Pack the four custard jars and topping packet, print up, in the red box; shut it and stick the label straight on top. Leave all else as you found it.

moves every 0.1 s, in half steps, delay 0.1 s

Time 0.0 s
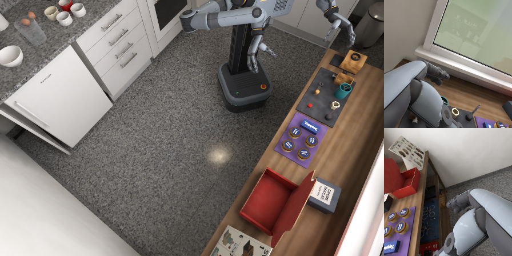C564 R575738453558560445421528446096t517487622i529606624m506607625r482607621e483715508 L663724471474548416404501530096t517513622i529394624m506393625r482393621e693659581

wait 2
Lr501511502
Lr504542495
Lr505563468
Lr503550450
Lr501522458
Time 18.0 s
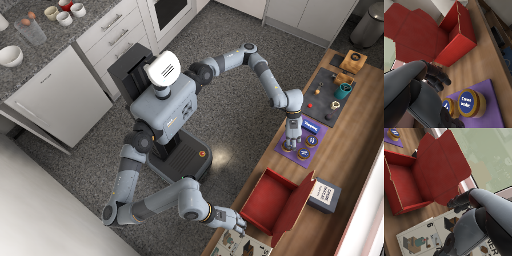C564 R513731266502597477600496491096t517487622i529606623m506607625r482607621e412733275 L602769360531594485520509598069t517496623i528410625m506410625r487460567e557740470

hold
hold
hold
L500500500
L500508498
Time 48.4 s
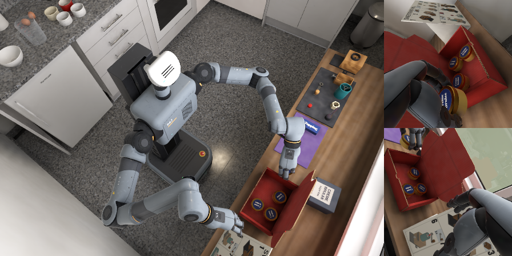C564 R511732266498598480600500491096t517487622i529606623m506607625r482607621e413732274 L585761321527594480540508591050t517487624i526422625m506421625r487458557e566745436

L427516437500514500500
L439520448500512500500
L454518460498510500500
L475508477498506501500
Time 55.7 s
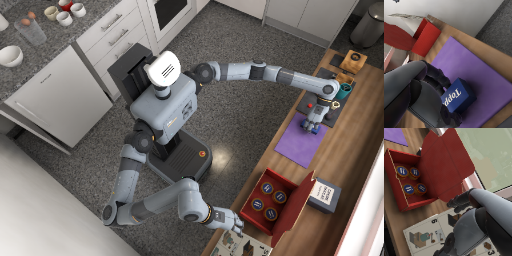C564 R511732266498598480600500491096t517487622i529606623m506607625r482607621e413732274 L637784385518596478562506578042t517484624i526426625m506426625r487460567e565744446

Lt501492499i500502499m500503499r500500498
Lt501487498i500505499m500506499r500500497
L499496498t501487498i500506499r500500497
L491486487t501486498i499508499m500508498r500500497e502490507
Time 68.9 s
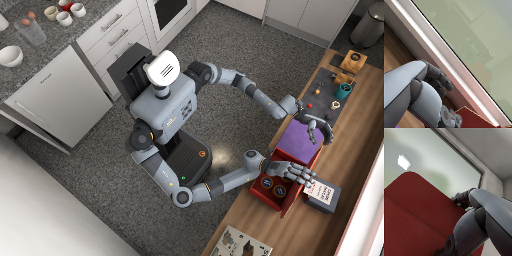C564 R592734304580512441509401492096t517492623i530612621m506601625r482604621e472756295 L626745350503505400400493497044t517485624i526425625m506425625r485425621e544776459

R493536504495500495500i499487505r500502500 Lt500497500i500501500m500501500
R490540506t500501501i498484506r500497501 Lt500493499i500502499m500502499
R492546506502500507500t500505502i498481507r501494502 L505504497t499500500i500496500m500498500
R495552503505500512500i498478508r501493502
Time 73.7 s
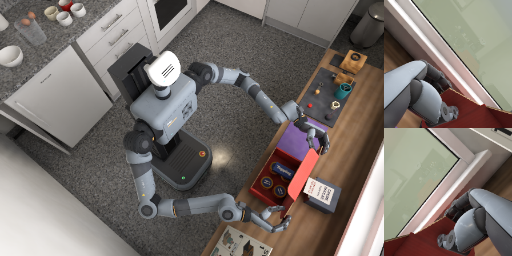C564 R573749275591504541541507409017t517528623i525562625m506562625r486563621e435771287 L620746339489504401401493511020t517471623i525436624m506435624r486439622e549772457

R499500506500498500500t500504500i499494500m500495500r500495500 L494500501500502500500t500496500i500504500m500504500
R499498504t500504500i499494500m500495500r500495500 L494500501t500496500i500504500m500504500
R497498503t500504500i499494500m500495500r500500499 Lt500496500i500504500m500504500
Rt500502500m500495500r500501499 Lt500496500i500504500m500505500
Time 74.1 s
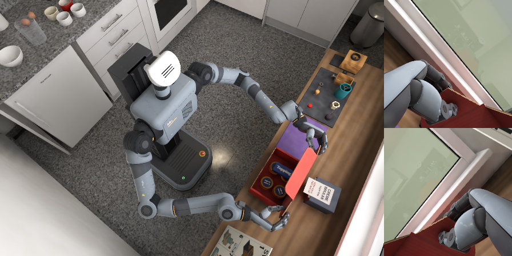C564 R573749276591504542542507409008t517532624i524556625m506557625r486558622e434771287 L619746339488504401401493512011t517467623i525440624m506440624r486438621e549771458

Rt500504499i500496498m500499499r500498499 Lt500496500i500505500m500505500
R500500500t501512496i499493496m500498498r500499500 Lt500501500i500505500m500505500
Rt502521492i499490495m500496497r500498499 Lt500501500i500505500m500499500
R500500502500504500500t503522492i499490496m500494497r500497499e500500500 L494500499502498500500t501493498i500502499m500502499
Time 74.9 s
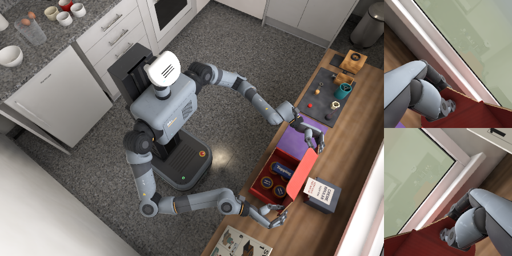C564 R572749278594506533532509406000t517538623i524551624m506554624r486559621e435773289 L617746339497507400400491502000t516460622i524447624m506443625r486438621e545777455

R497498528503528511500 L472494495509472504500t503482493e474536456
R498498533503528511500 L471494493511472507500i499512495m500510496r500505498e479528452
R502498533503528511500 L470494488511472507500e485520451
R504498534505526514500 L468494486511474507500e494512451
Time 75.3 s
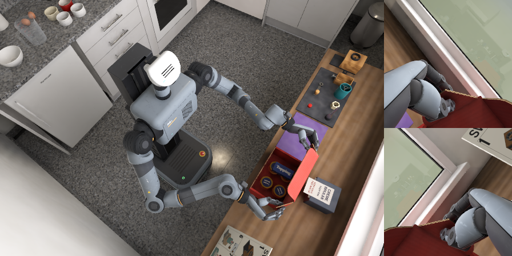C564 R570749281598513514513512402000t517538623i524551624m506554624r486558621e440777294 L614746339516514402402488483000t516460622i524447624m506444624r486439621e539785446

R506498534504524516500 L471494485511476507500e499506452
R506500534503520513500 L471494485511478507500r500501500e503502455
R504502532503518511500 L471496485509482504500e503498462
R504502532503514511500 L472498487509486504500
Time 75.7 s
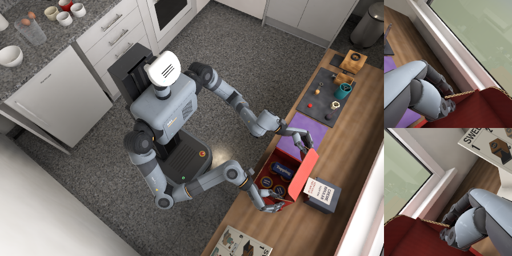C564 R570749287597523494490515402000t517538623i524551624m506554624r487556620e450778298 L608746337535524410409485461000t516461623i524447624m506444625r486442620e538787436

R503506532501510511500 L474500489507490504500t504481492i499511495
R501510531502506509500 L474504489505494503500
R499514529503502505500 L473508493503496503500
R495518528501500502500 L472512497502498500500
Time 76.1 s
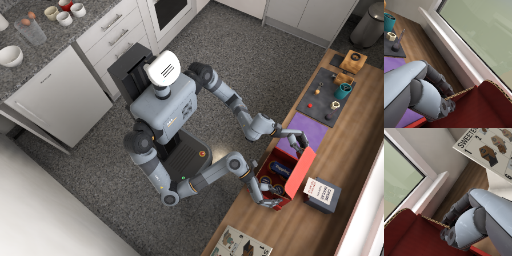C564 R569749291594529484480514403000t517538622i524554625m506556625r487555620e456777301 L604747338543529415414485451000t516460622i524445624m506443626r486442620e538787431

R491522529500500502500t503517493m500490495 L471516499
R491526529498500501500 L473520502500502498500t504483493i499513495m500512493
R489530526498498500500e485512502 L475524502499500498500
R490532524500498500500 L475526502499500498500
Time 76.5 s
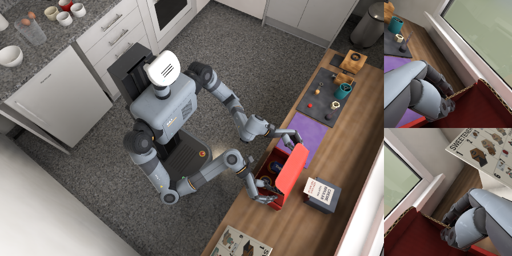C564 R565752294594527480476512404000t517539622i524555625m506556625r487555620e455780303 L600750340547528417415488448000t516460622i524444624m506443626r486442620e535789433

R491534520500498500500 L477528503500502498500
R491536518500498500500 L481530503500502500500e484508525
R492538517500498502500 L485532502500502500500i499515494
R493536513500498502500e483522520 L487530501500502500500
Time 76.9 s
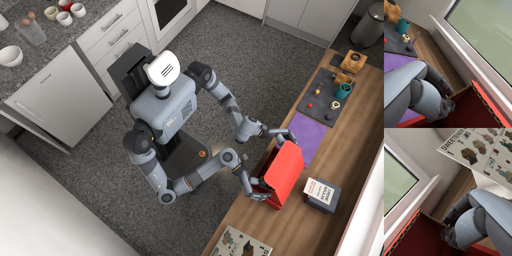C564 R561757297594525477474511404000t517539622i524555625m506556625r487555620e451783303 L595755343550526417416490446000t517460622i524444624m506443625r486442620e530792438

R496532509t503516494i499483493e483526527 L491528502500502500500
R501526506e489518520 L494520499
hold
hold
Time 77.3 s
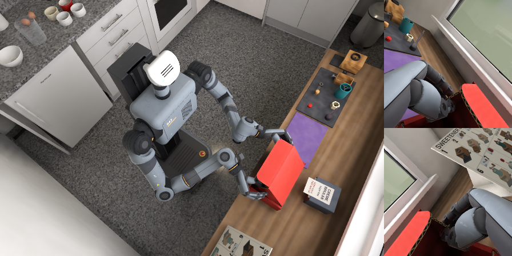C564 R559761299594524476473510404000t517538622i524554625m506555625r487555620e447787307 L594759345551525418417490445000t516460622i524445624m506444624r486442620e527794442

R508510502501498502500
hold
hold
Lt502491497i499507498m500505498
Lt500499500i500501500m500501500
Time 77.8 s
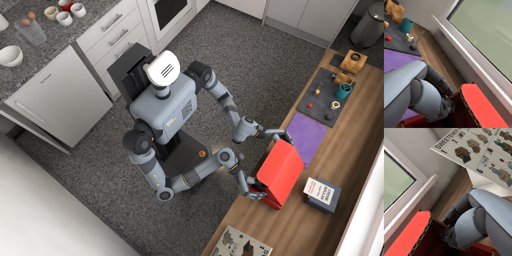C564 R559761299594524476473510404000t517538622i524554625m506555625r487555620e447787308 L594759345551525418417490445000t516460622i524445624m506444624r486442620e527794442

Lt500501500i500499500m500499500r500499500
L502506492t500501500i500499500m500498500r500498500
Lt500502499i500499499m500498499r500497500
Lt500503500i500498500m500497500r500496500
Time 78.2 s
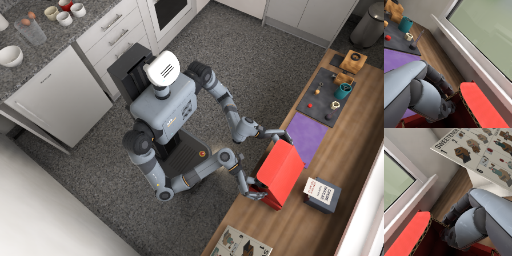C564 R559761298594524476473510404000t517538623i524553625m506555625r487555620e447787308 L593759345550525417416490446004t516462623i524442625m506442625r486441620e527794442

R509510504 L503502497t500507501i501493500m500493500r499493501
Lt500507501i501492500m500492500r500495501
Li501494500m500494500r500498501
Li500497500
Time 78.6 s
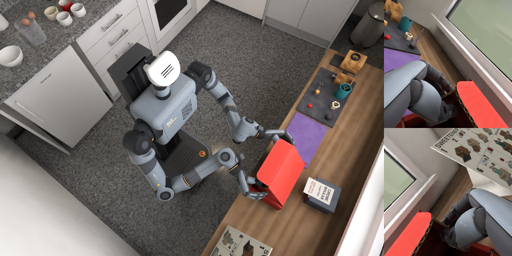C564 R559762299594524476473510404000t517538623i524553625m506554624r487555620e448787308 L593759344550525417416490446016t516468623i525436625m506435624r486435620e527794442

L497500505t501506500i500497500m500497500r500497500
L486496517t501511500i501492500m500493500r499491500
L477492527t500515500i501488500m500488500r499489500
L475490533501504502500t500517500i501484500m500484500r499488501
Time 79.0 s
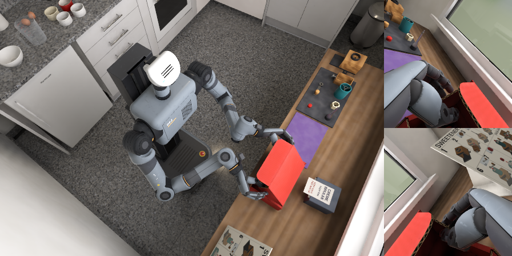C564 R559762299594524476473510404000t517538623i524553625m506554624r487555620e448787308 L591758347550526417416490447033t517478623i526428625m506428625r485428621e526794443

L492488533502512509500t500518500i502483500m500483500r499485501e499494537
L518488529503522513500t500518500i502483500m500483500r499484500e513484540
L539488524502530517500t500514500i501487500m500487500r498483499e523478541
L552488521503534519500e534470537
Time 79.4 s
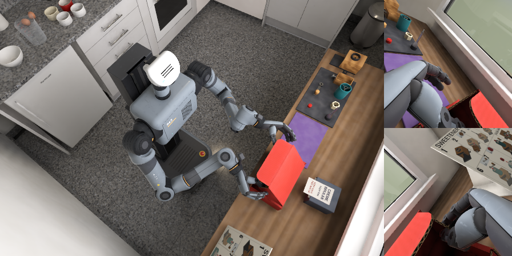C564 R559762299594524476473510404000t517538623i524553625m506554624r487555620e448787308 L591756353537530412411485457078t517500624i528406625m506406625r484410622e525793451

R504506501 L558490514505536520500e544462531
L560490509505538522500
L561492503505538522500
L561496494505536522500
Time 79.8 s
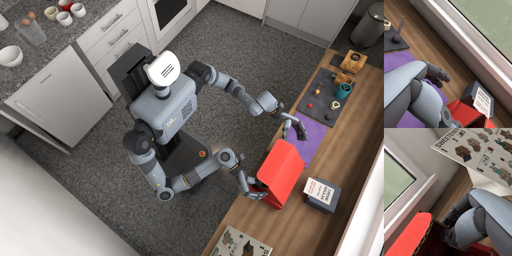C564 R559762299594524476473510404000t517538623i524553625m506554624r487555620e448787308 L602753356506536407406471483088t517505624i528401625m506401625r483401621e534785458

L560502484505536522500
L554506472503536521500
L548510464503536519500
L541512459505538520500
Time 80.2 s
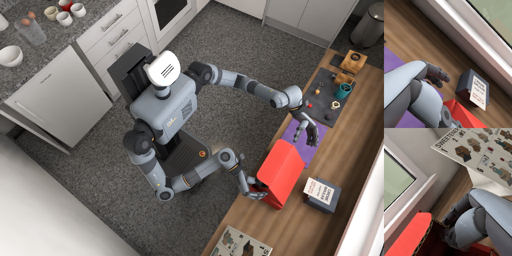C564 R559762299594524476473510404000t517538623i524553625m506554624r487555620e448787308 L612753351474536410410457509088t517505624i528401625m506401625r483401621e547775455

L532516452505538522500
L525520448505536522500
L515520446505536520500
L506522444505536520500
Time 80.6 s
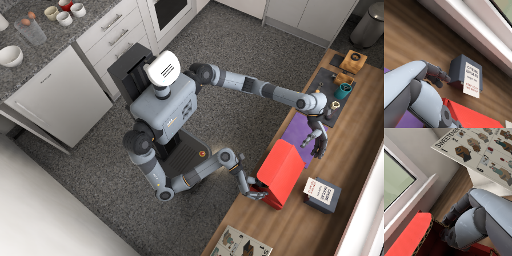C564 R559762299594524476473510404000t517538623i524553625m506554624r487555620e448787308 L617756341444531423424443532088t517505624i528401625m506401625r483401621e558765441

L498522448506532518500
L494518455504526516500
L493512469504518509500
L497506487501508504500
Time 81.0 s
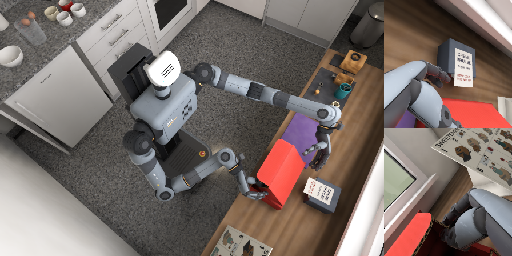C564 R559762299594524476473510404000t517537623i524552625m506554624r487555620e448787308 L616760331424525440442433546088t517505624i528401625m506401625r483401621e563753422

hold
hold
hold
hold
hold
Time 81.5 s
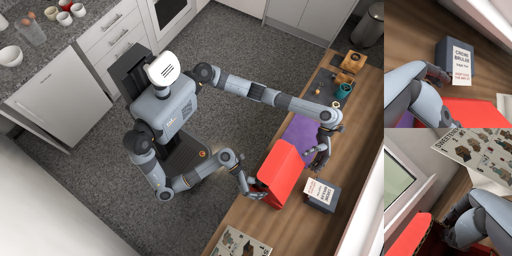C564 R559762299594524476473510404000t517537623i524552625m506554624r487555620e448787308 L616760330423524441443432547088t517505624i528401625m506401625r483401621e563751419

L502502499
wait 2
L502502500
hold
Rt503513495i499489495m500494496 L500502500
Rt501504499i500496499m500498499 L491504494497500497500
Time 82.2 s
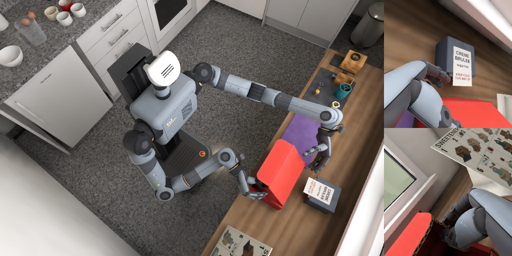C564 R559762299594524476473510404000t517537623i524552625m506554624r487555620e448787308 L616761330423524441443432547088t517505624i528401625m506401625r483401621e563751419

R501506504t500499500i500501500m500501500r500501500 L482506487493502494500
R489502510t500499500i500501500m500502500r500502500 L477506486493504494500
R475496519t500498500i500501500m500502500r500503500 L479506487493502494500
R462490528497496503500t500498500i500501500m500502500r500503500 L485502492
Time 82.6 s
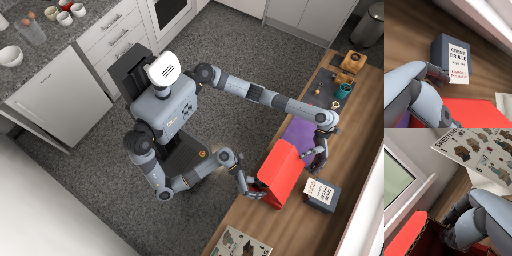C564 R558762300594525477474510404004t517535623i524555625m506556624r487556620e447787308 L612762327423525441441437550088t517505624i528401625m506401625r483401621e562755421

R454484536492494506500t500501501i500497499m500497500r500499501e477504494
R454480546484488515500t500504501m500495500e479496485
R461474556474482522500m500495500r500497501e487488478 Lt498501500
R470466563466476529500t500506500m500497500r500495500e504480474
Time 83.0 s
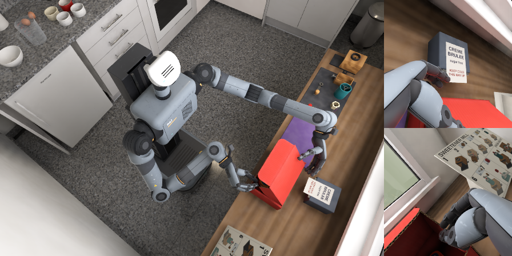C564 R548758309593531481480499402000t517537624i524553625m506553625r487556621e442788307 L611762327423525441441438551087t518505624i528401625m506401625r483401621e561757421

R482458564463474532500t500505498i500497499e522474470
R498446557463472534500t501513495i499492497m500497498e544464472 Lt498501499
R513436548461472534500t502520491i499487495m500494497e559454471 Lt497501499
R528432536461472532500t502513495i499491497m500496498e567444471
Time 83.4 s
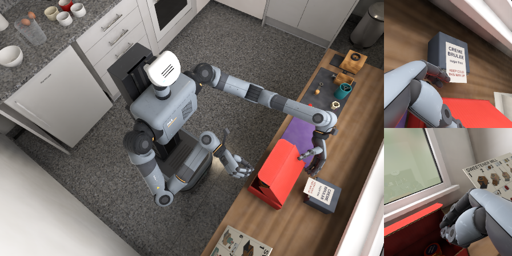C564 R545748322587549488504470405000t516542623i524551624m506551624r487552621e447782301 L611762327423525441441438551087t518505624i528401625m506401625r483401621e561757421

R542432523463472532500t501504499i500496499m500499500e566436473
R555438511463472534500t501500500i500498499m500501500e562430476 Lt497501499
R564446508461474534500i500498499e557426479
R574460508461472532500e549428483
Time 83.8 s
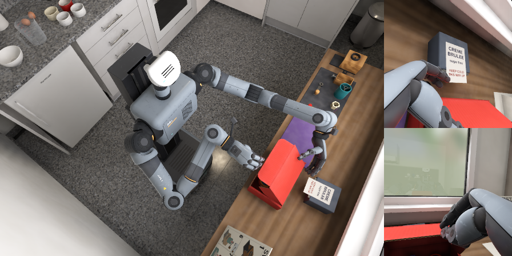C564 R553737326576564489530450418000t516541623i524551625m506551624r487552621e461769295 L611762327423525441441438551088t517506623i528401625m506401625r483401621e561757421

R579480513463472532500m500499500e544434490
R578500517463472532500e540440497 Lt497501500
R575514523464474530500e536448503
R562522524469478525500
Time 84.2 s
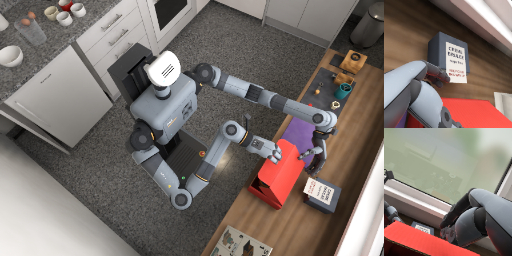C564 R570732329561577482559441444000t516540623i524552624m506551624r487552621e472753293 L611762327423525441441438551088t517506623i528401625m506401625r483401621e561757421

R549522520476482521500
R528514511487488511500 Lt497500500
hold
hold
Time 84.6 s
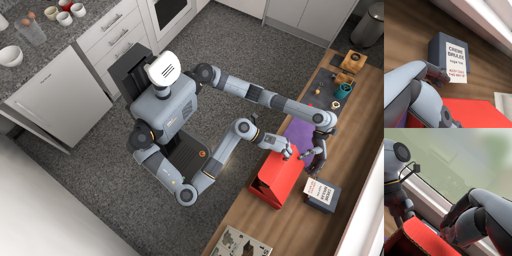C564 R580736334551582475574443464000t516540623i524552624m506551624r487552621e478746295 L611762327423525441441438551088t517506623i528401625m506401625r483401621e561757421

hold
R500512502
R497524505 L498500501
R494532509 L497500503499500498500
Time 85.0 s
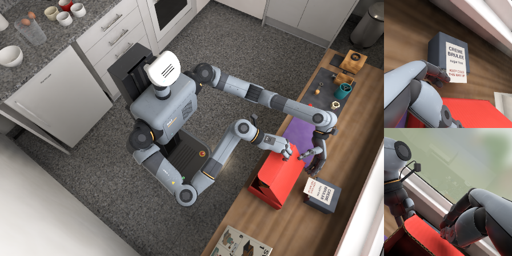C564 R580738334552582475574443464000t516540623i524552624m506551624r487552621e477747295 L611762327423525441441438551087t517505624i528401625m506401625r483401621e561757421

R489534512 L495502505497500495500t496501500
R486536515t501509497i499494498m500497499 L494502507496500493500
R483538518t503517493i499489496m500495498e494514501 L494504507496498491500t499500500
R485538521t503520491i499487494m500494497 L494506507495498488500t501500500
